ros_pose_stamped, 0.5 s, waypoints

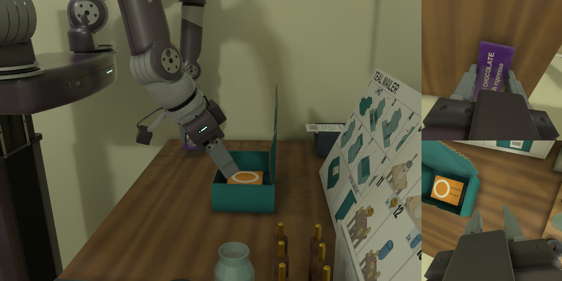R 478 -210 958, 42 31 -85, 46 -88 -10, 41. L 319 281 837, 2 1 -100, -100 0 -2, 54. Base. Camera 565 -874 1225, -16 94 -31, 99 15 -4
right_pose: {position: {x: 0.4775, y: -0.2103, z: 0.9585}, orientation: {x: -0.939, y: -0.214, z: -0.247, w: 0.108}}
right_gripper: {position: 0.0410}
left_pose: {position: {x: 0.3186, y: 0.2812, z: 0.8374}, orientation: {x: -0.705, y: 0.709, z: -0.002, w: 0.009}}
left_gripper: {position: 0.0540}
base: {forward: 0.0000, left: 0.0000, turn_left: 0.000}

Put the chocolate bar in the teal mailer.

right_pose: {position: {x: 0.4771, y: -0.2119, z: 0.9583}, orientation: {x: -0.939, y: -0.213, z: -0.248, w: 0.109}}
left_pose: {position: {x: 0.4169, y: 0.1353, z: 0.9134}, orientation: {x: -0.706, y: 0.709, z: -0.002, w: 0.005}}
left_gripper: {position: 0.0429}
base: {forward: 0.0002, left: 0.0000, turn_left: 0.000}
